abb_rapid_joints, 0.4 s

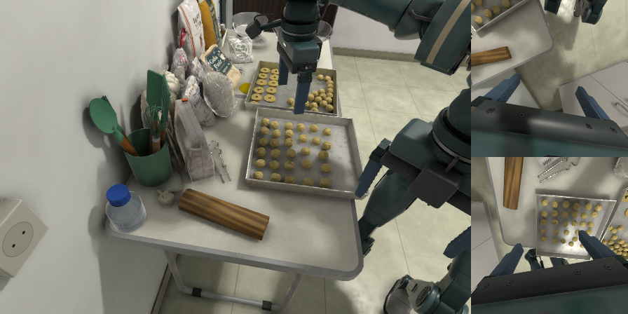R joints 27 93 -10 120 -76 101 -115, 326 -397 981, 1 6 -100, -57 -82 -6, 110. L joints 103 -6 -85 62 -80 99 -111, 472 -92 1009, 0 0 -100, 0 100 0, 110. Torso joints 319. Camera 771 -107 1323, -48 -49 -73, -73 69 1
T_ROB_R: MoveAbsJ [27.1,93.0,-9.8,119.8,-76.2,101.2,-114.5], vmax, fine, tool0;
T_ROB_R: g_MoveTo 110.0;
T_ROB_L: MoveAbsJ [103.0,-5.9,-84.8,61.9,-80.3,99.4,-110.8], vmax, fine, tool0;
T_ROB_L: g_MoveTo 110.0;
Set_torso [318.9];

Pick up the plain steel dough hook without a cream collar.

T_ROB_R: MoveAbsJ [32.4,86.2,-16.5,117.5,-82.1,102.8,-92.3], vmax, fine, tool0;
T_ROB_L: MoveAbsJ [102.7,-5.8,-85.0,62.1,-80.4,99.1,-110.8], vmax, fine, tool0;
Set_torso [322.0];
